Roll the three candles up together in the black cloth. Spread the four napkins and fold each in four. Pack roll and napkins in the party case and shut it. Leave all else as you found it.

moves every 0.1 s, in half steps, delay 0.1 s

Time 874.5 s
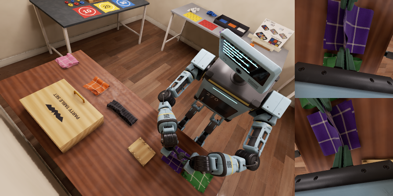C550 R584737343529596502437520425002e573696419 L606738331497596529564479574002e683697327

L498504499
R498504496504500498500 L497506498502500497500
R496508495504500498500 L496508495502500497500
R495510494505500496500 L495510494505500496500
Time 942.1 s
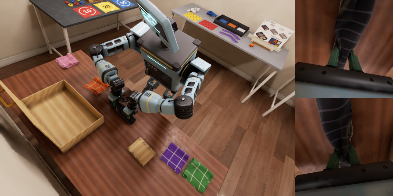C550 R491740429500600500436500424024e446681493 L518741406500600500565500576025e580654373

R500492500 L500490500
R500492500 L500492500
R500494500 L498492499
R500496500
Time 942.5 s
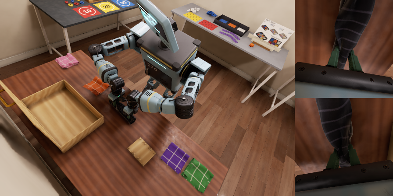C550 R491738429500600500436500423024e446680492 L518739406500600500565500576025e580652373

R500496500 L500496500
hold
hold
hold
hold
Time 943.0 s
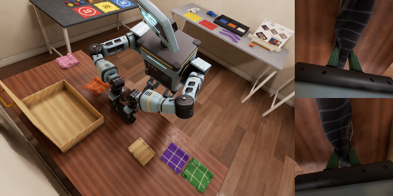C550 R491737429500600500436500424024e446680492 L518739406500600500565500576025e580652373

hold
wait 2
R500496500 L498496499
R500492500 L498492499e502486501
R498486499 L499486497
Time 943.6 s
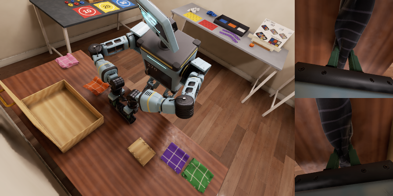C550 R491737429500600500436500424024e446680492 L518739406500600500565500576025e580652373

R498480499 L498480499
R498476499502502501500 L499476497500498500500
R498472496 L498472496
R496472495 L496472495
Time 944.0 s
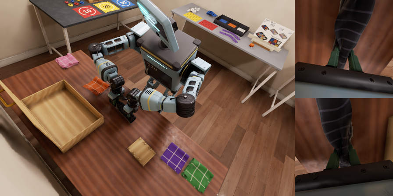C550 R490733428500600500435500424023e446677492 L517735405500600500565500576025e581649374

R495472494 L495472494
R493474493 L492472490
R491476489 L492474487499498502500
R489476488 L490476486
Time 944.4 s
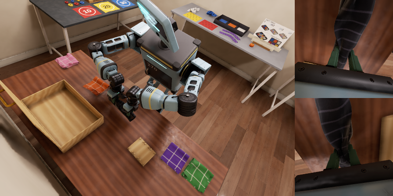C550 R489727427500600500435500424023e446675491 L516729404500600500565500576025e582646374

R487476487 L488478485
R486476485 L487478484
R486478485 L487478484
R486480485 L487478484
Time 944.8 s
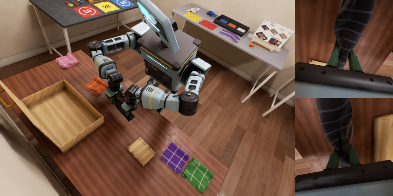C550 R487722424500600500435500424023e446672490 L514724401500600500564500577025e582645374

R485482483 L486482481e495490504
R482486480 L485484480e494490505
R480488479 L483488479e492496504
R482490480e503488492 L481490478e493502503
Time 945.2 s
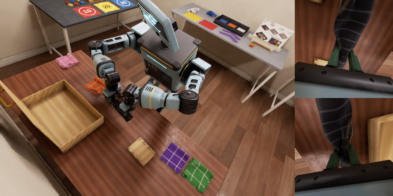C550 R483718419500600500435500424023e447670488 L510719397500600500564500577025e581643375

R480488479e504484491 L481488478e492500504
R480490479 L483490479e493502503
R482492480 L483492479e489500505
R484492482 L485492480
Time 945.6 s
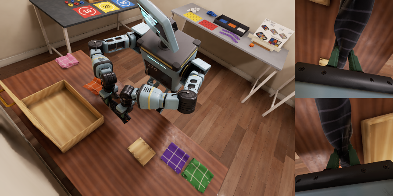C550 R479716415500600501435501424023e448667485 L506717392500600500564500577025e579644376

R487492484 L487494484
R491494489 L492496487
R495496494 L494496491
R497500498
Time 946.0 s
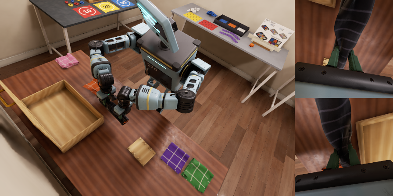C550 R477715412500600500435500424023e449667484 L504716389500600500564500577025e578644376

hold
hold
hold
hold
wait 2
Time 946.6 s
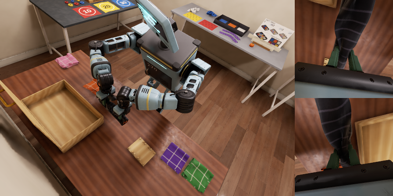C550 R476715412500600500435500424023e449667484 L503716388500600500564500577025e578644376

B501498500
B502496500
B502495500
B503494500
B503493500
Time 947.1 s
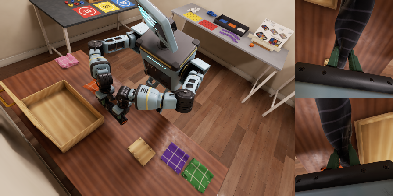C550 R474715412500600500435500424023e447667484 L501716389500600500564500577025e576644377

B503492500
B504491500
B504491500
B504491500
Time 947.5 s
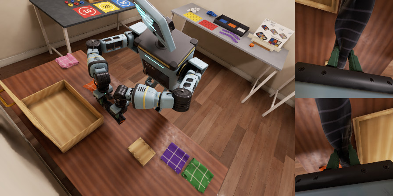C550 R471715413500600500435500424023e444667485 L498716390500600500564500577025e573644378

B504491500
B505491500
B504491500
B504492500
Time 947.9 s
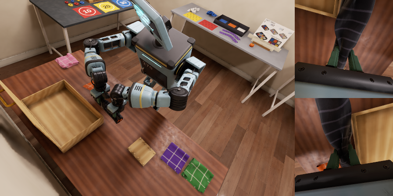C550 R467715414500600500435500424023e439667487 L494716391500600500564500577025e568644379

B503493500
B503494500
B502495500
B502496500
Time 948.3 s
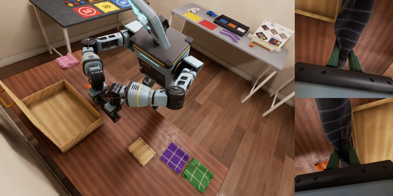C550 R463715415500600500435500424023e436667488 L490716392500600500564500577025e565644380

hold
B500499500
B500499500
B501498500
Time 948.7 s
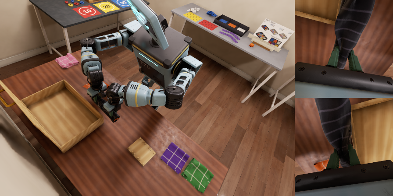C550 R462715415500600500435500424023e435667488 L489716392500600500564500577025e564644380

B502497500
B502495500
B503494500
B503493500
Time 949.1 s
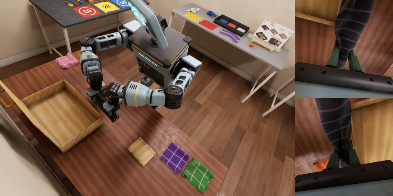C550 R461715416500600500435500424023e434667488 L488716393500600500564500577025e563644380

B504492500
B504491500
B504491500
B504491500
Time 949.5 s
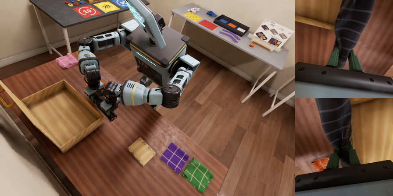C550 R457715417500600500435500424023e430667489 L485716394500600500564500577025e559644381

B504491500
B504491500
B504491500
B504492500
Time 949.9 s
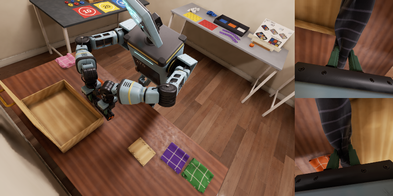C550 R453715418500600500435500424023e425667491 L480716395500600500564500577025e554644383

B503493501
B503494500
B502495500
B502496500
